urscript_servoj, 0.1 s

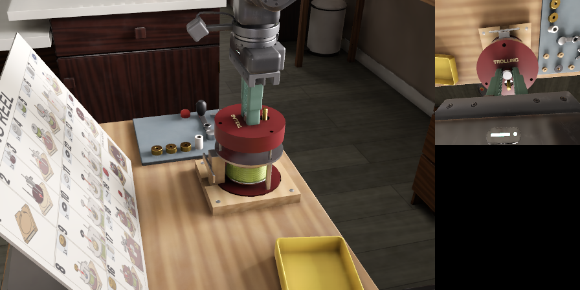R joints -21 41 82 0 56 -5, 570 122 143, 1 0 -100, 44 -90 0, 19. Torso joints 470. Camera 480 811 515, 17 -83 -53, -98 -21 1
servoj([-0.3588, 0.7170, 1.4379, -0.0016, 0.9799, -0.0916])
rq_move(212)
set_torso([0.470])

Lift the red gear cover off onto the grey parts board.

servoj([-0.3590, 0.6704, 1.4109, -0.0013, 1.0534, -0.0915])
rq_move(255)
